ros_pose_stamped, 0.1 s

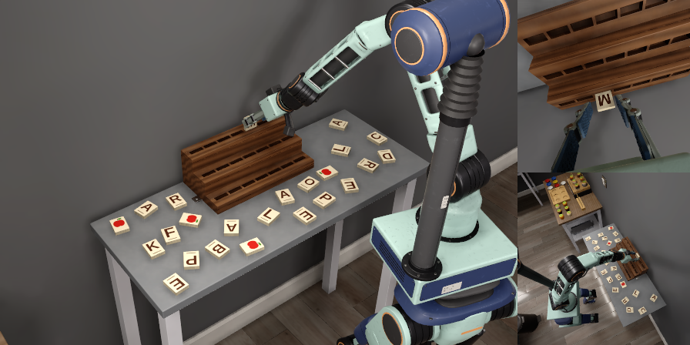R 594 285 166, 68 22 -70, -30 96 1, 53. Base. Camera -923 831 1245, 74 -27 -62, -34 -94 0
pose: {position: {x: 0.5940, y: 0.2852, z: 0.1663}, orientation: {x: -0.137, y: 0.912, z: 0.061, w: 0.383}}
gripper: {position: 0.0527}
base: {forward: 0.0000, left: 0.0000, turn_left: 0.000}

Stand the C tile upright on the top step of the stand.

pose: {position: {x: 0.5801, y: 0.2561, z: 0.1792}, orientation: {x: -0.147, y: 0.913, z: 0.076, w: 0.373}}
